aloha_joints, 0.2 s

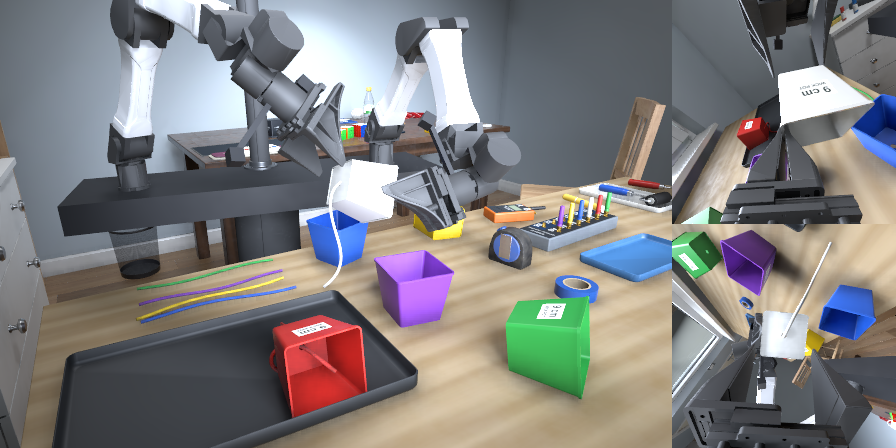R joints 34 28 83 33 55 -69, 456 45 209, 7 74 -66, -89 -25 -38, 75. L joints -1 43 110 -19 14 111, 494 135 170, 20 -97 -17, -90 -11 -43, 1. Camera 1145 -143 364, -90 26 -34, 29 96 -3
[-0.023, 0.751, 1.918, -0.323, 0.245, 1.930, 0.01, 0.593, 0.496, 1.443, 0.581, 0.957, -1.212, 1.00]

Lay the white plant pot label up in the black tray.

[-0.023, 0.751, 1.918, -0.323, 0.245, 1.930, 0.00, 0.603, 0.520, 1.430, 0.559, 0.968, -1.200, 1.00]
